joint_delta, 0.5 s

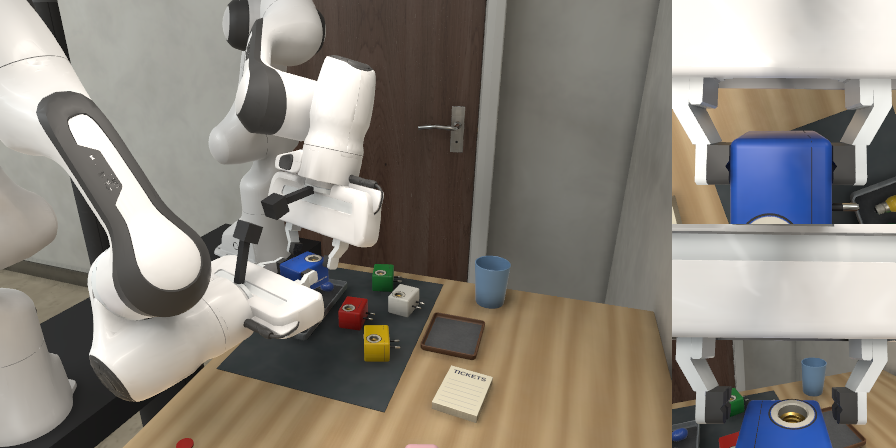R joints 1 2 -2 149 105 87 -152, 509 -169 227, 26 96 8, 97 -26 1, 45. L joints 21 19 25 102 12 51 -67, 518 -129 242, -9 -33 -94, -97 25 1, 62. Camera 895 -735 577, -45 81 -38, 88 47 -3

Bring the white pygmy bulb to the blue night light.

R500500500500500500500490 L476378474606554563691463
